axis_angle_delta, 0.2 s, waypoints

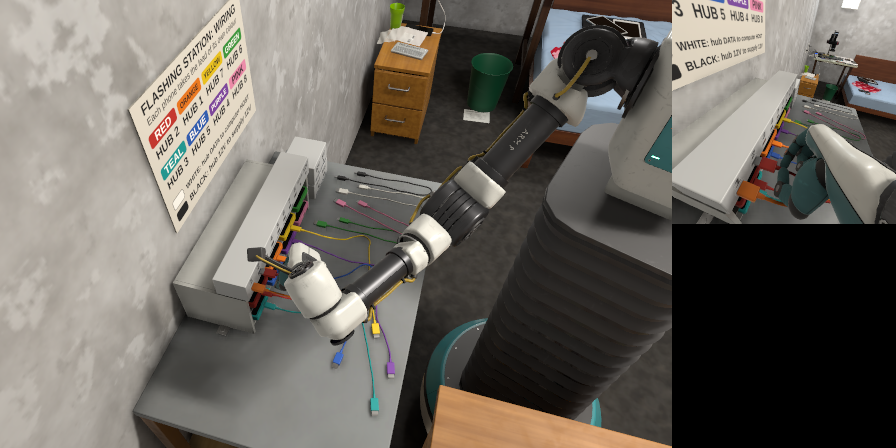R 455 -518 948, 15 -46 -87, -94 -34 1, 0, tips 17 38 107, 19 52 109, 7 46 63, -10 44 56, -22 42 50. Base. Camera 842 -97 1768, -52 -38 -76, -59 81 0

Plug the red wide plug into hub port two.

position: 0.2 -0.4 0.0; rotation: -0.12 -0.80 0.59 0.1; thumb: 0.1 1.0 -0.6; index: 0.2 -1.0 -0.7; middle: 0.0 0.0 0.0; ring: 0.0 0.0 0.0; little: 0.0 0.0 0.0
base: 0.0 0.0 0.0
